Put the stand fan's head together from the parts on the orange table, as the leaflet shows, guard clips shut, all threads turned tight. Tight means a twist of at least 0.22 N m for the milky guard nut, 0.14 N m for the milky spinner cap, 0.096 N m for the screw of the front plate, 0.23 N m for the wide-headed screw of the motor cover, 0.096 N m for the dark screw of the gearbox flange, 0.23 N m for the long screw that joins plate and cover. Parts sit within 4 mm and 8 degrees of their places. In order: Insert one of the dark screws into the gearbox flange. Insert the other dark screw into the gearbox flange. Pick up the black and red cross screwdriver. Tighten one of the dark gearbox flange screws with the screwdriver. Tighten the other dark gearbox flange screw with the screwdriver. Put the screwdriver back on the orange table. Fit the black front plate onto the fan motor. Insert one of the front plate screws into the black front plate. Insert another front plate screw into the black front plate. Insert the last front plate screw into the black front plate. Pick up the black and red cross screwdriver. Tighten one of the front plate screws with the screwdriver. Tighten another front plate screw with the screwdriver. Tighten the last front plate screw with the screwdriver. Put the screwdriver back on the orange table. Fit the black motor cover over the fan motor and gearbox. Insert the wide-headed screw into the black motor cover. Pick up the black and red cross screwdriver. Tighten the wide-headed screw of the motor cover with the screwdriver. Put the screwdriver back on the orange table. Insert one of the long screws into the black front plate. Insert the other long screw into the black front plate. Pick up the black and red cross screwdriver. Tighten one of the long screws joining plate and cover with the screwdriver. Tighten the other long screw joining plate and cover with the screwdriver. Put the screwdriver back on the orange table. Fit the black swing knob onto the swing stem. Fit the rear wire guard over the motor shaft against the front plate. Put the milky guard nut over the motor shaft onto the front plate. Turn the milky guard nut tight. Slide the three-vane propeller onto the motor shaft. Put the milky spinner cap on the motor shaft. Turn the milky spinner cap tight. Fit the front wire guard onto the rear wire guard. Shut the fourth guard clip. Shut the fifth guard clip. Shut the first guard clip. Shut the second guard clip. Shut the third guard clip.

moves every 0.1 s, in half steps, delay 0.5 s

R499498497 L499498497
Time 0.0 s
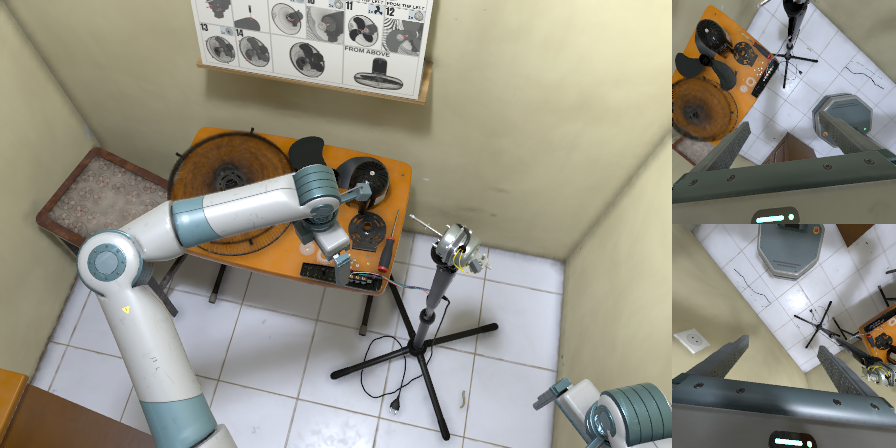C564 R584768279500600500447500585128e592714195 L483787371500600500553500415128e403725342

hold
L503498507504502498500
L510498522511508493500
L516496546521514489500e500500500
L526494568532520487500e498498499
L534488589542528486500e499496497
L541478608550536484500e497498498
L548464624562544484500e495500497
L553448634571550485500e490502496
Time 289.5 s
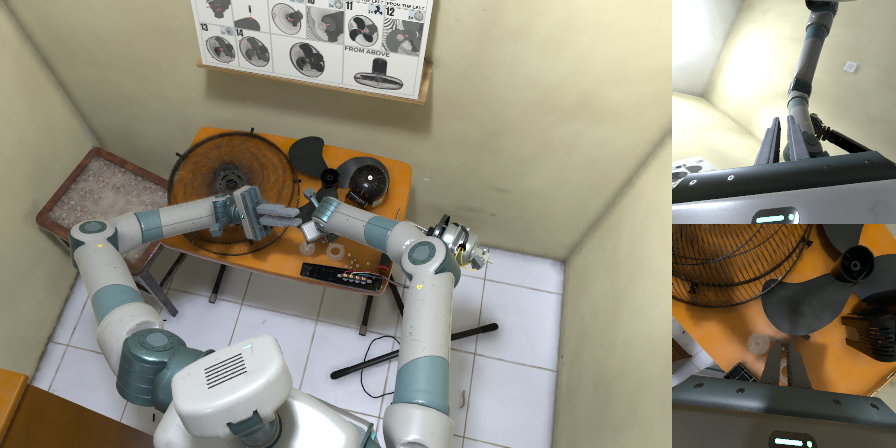C564 R476897432488597523590500544011e537790364 L466821409579450465519575437013e352813389

R502512497
hold
hold
hold
R501498498
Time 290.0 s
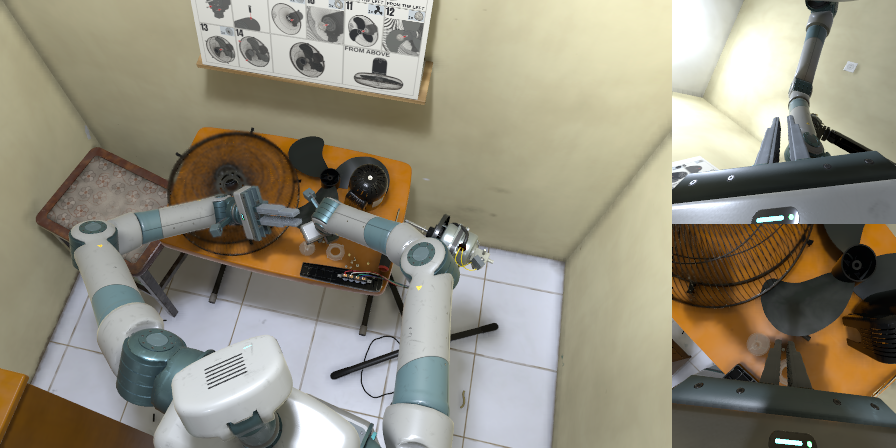C564 R476898432488597523590500544011e536791363 L466821409579450465519575437013e352813389

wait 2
R501502498
R499508497
R499512497
R499512497
R501508498
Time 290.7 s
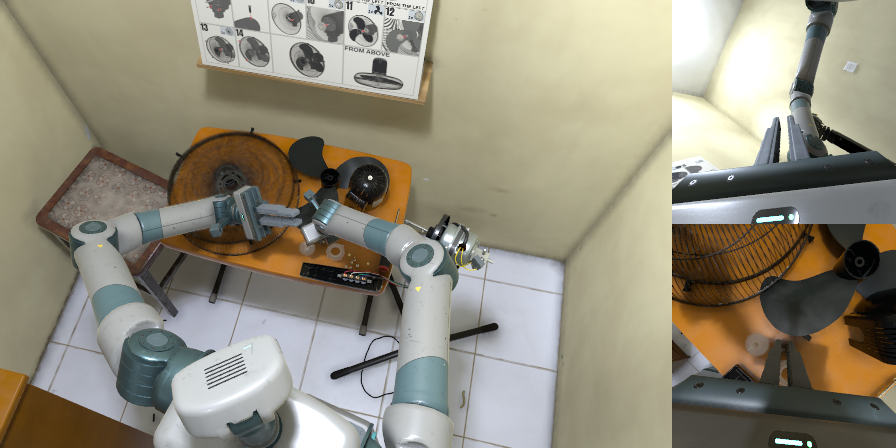C564 R476899432488597523590500544011e536792363 L466821409579450465519575437013e352813389

hold
hold
hold
R501500498
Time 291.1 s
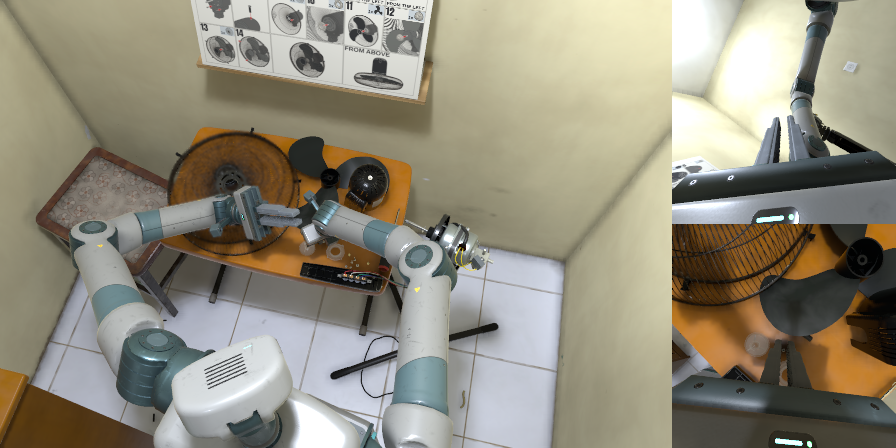C564 R476901432488597523590500544011e535793363 L466821409579450465519575437013e352813389

R501496498
R501492498
R501488498
hold
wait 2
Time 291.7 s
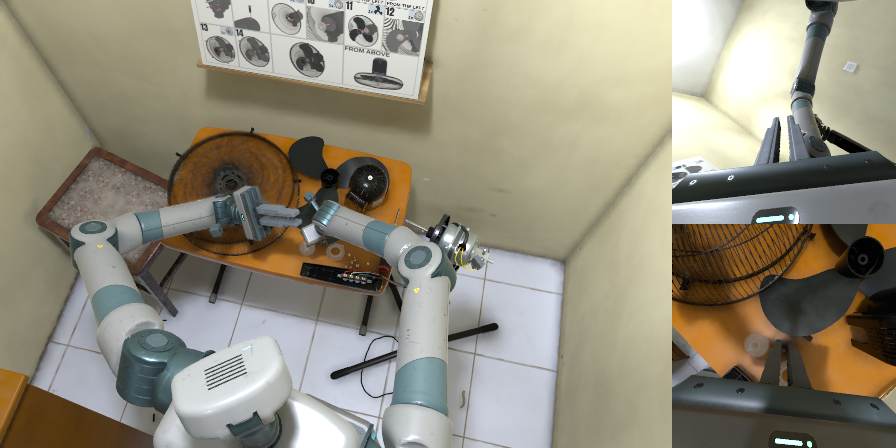C564 R476901432489597523590500544011e535793363 L466821409579450465519575437013e352814389

hold
hold
R502498497500500500497
hold
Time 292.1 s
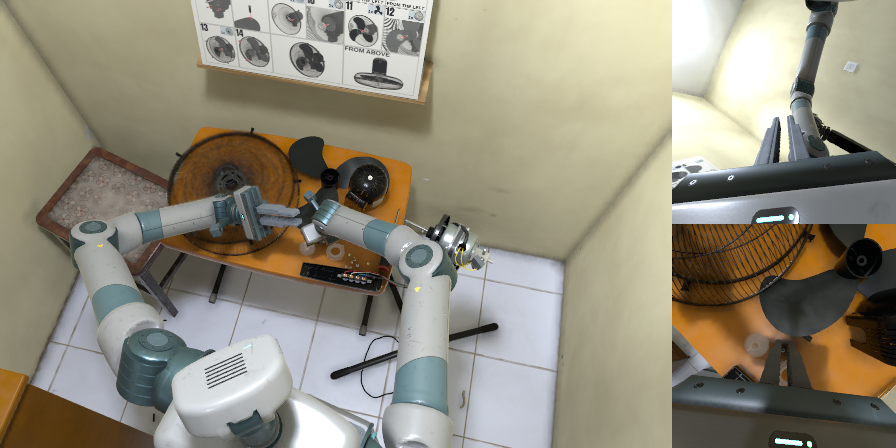C564 R476900432488597523590500544011e536792363 L466821409579450465519575437013e352813389

hold
R499496497500500500497
hold
hold
R501498498
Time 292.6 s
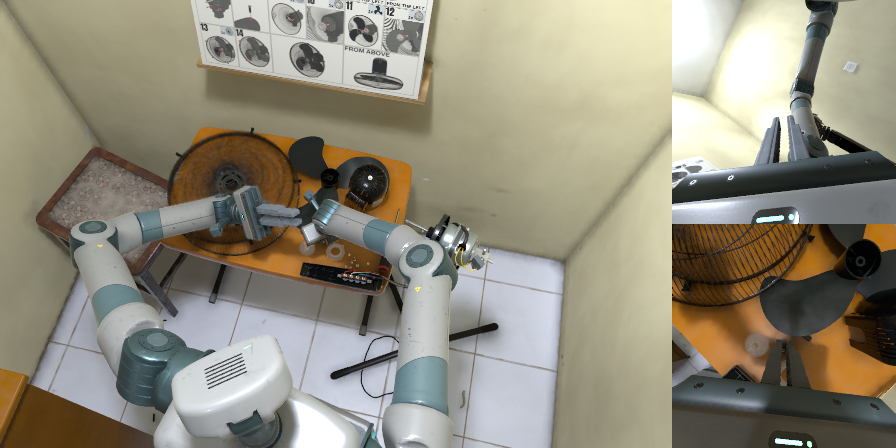C564 R476900432488597523590500544005e536792363 L466821409579450465519575437013e352813389

hold
hold
R501468498
R502436497500502500500
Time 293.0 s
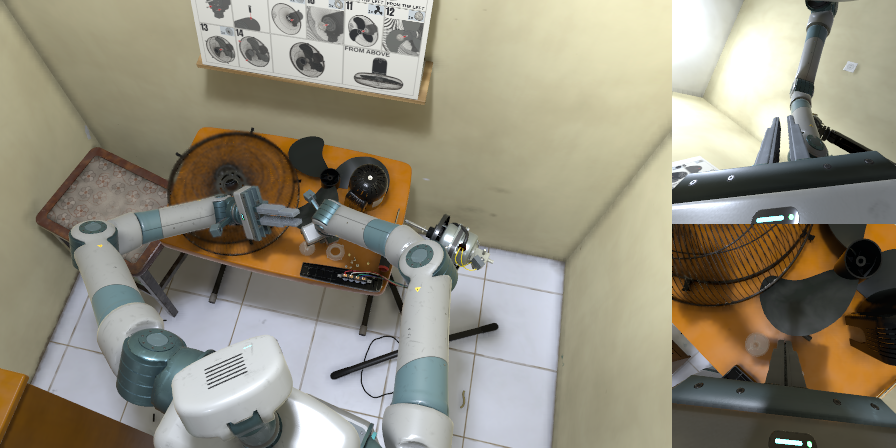C564 R476900432489597523590500544001e536792363 L466821409579450465519575437013e352813389

R508402491499516509500
R516382482497532520500
R527366472495554535500e608414482
R534354465491570549500
R535348458489580559500
R532346452486584564500
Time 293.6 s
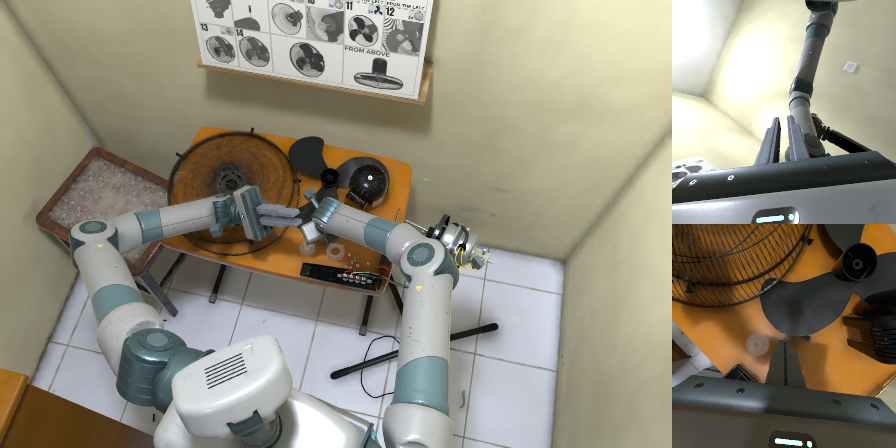C564 R476895432489597523590500543001e539787364 L466821409579450465519575437013e352813389

R528344444485582566500
R524344439485578566500e637454420
R520344434486570564500
R517344431485564561500 L502496497
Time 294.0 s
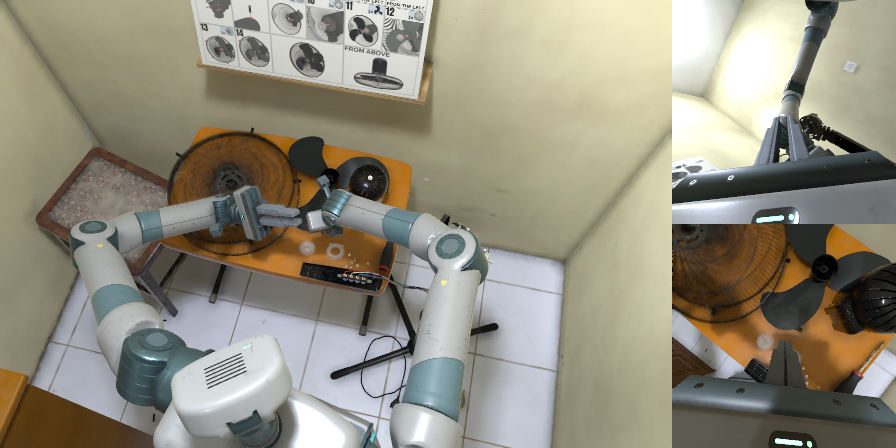C564 R480874429478594526597518516001e558774360 L466821409579450465519575437013e352813389

R517346428485558561500 L515488491
R518348426486554560500e600494407 L531478484
R517350423489548559500e594498406 L544470478e516496512
R513358426490544557500e578502412 L548468476
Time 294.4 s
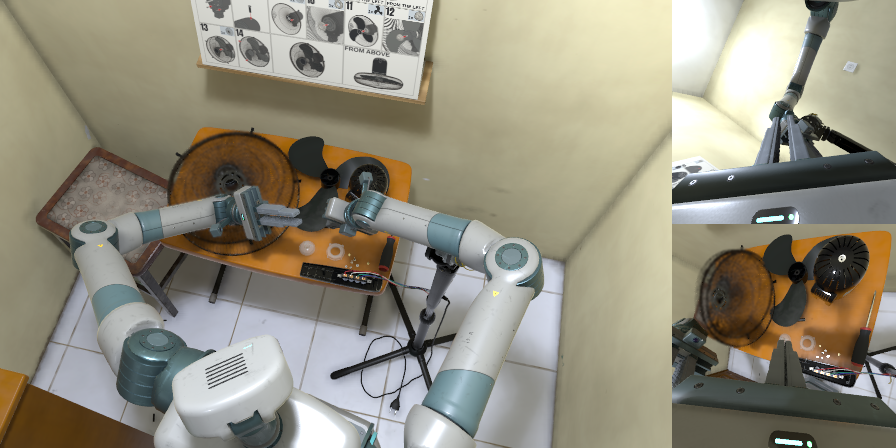C564 R485851421460585534582550472001e580765348 L466821409579450465519575437013e352813389

R491396450493534545500e546520449 L551466475
R469444474494522532500e512536489 L548470476
R464478494496512518500e493532512 L534476483
L518486490
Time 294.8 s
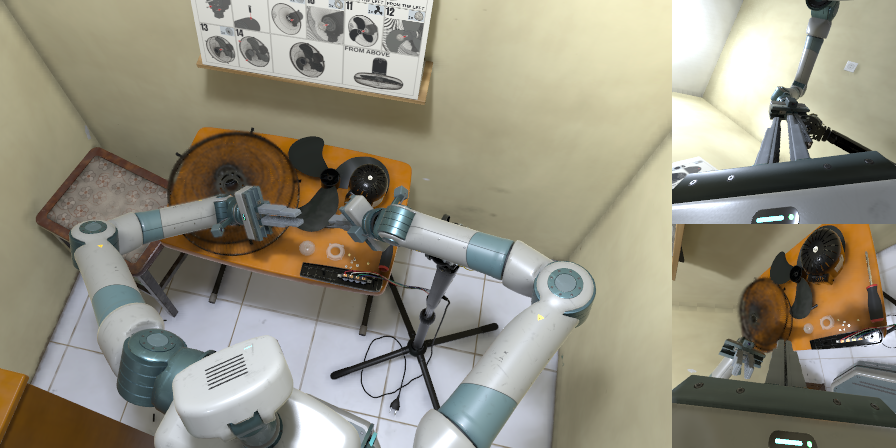C564 R487827410446572544549569447001e596763333 L469819408579450465519575437013e353814389

hold
hold
hold
hold
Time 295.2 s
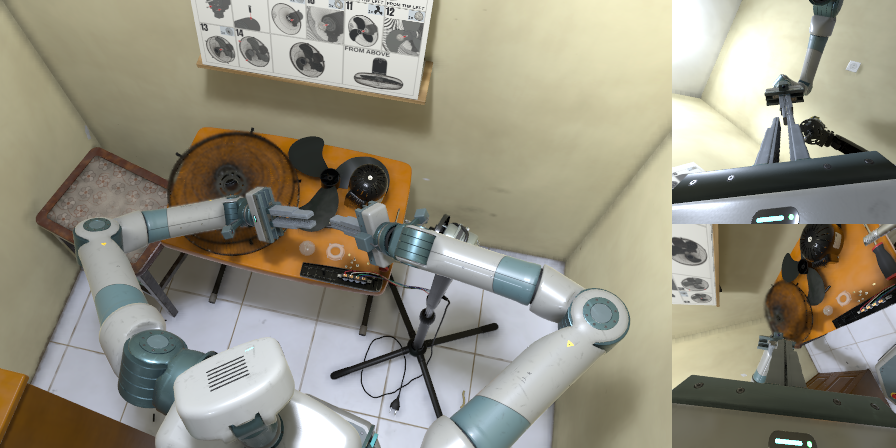C564 R486811402440560552521575437001e601767328 L476814404579450465519575437013e355813391

hold
hold
R502500497
R502502497
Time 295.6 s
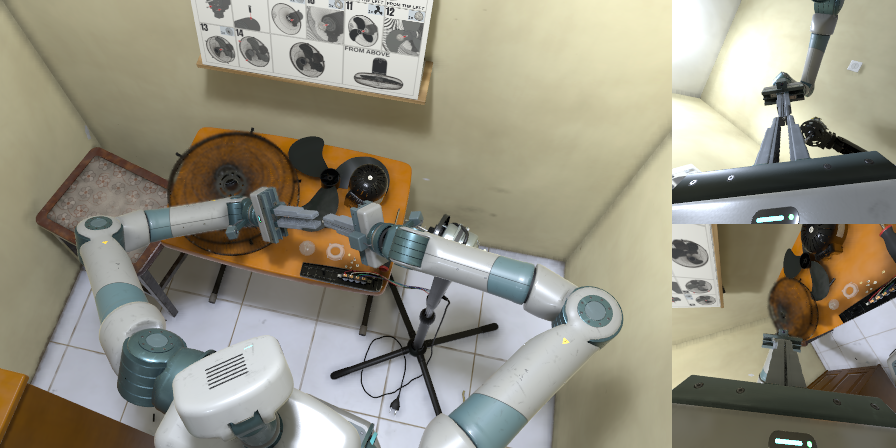C564 R484811403439559552518575436001e601768329 L478813404579450465519575437013e355813391

hold
hold
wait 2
L509496494
L518492490499502502500
